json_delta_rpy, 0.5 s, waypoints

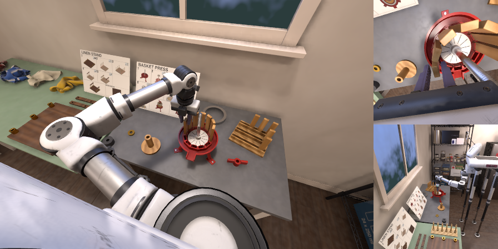R 642 172 205, 0 0 -100, 0 -100 0, 25. Base. Camera 242 25 692, 60 21 -77, 33 -94 0

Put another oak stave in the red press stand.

{"arm": {"position": {"x": 5.4, "y": -0.7, "z": 19.1}, "rotation": {"roll": 0.0, "pitch": 0.0, "yaw": 0.9}, "grip": 0.24}, "base": {"forward": -0.6, "left": 0.1, "turn_left": 0.0}}
